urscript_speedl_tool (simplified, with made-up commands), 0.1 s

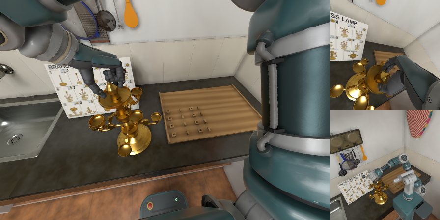R -160 208 258, 0 100 0, 50 0 87, 41, tips 15 18 124, 24 74 125, 7 74 125, -10 42 58, -22 41 53. Base. Head -10 50. Camera 543, 0 77 64, 100 0 0

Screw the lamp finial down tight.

speedl(in_tool([0.000, 0.006, 0.007, -0.01, 0.00, -2.06]), a=5)
rq_move(145)
set_thumb([0.000, 0.000, 0.000])
set_index([0.000, 0.000, 0.000])
set_middle([0.000, 0.000, 0.000])
set_ring([0.001, 0.010, 0.036])
set_little([-0.011, 0.004, -0.007])
set_base([0.000, 0.000, 0.00])
set_head([0.00, 0.00])
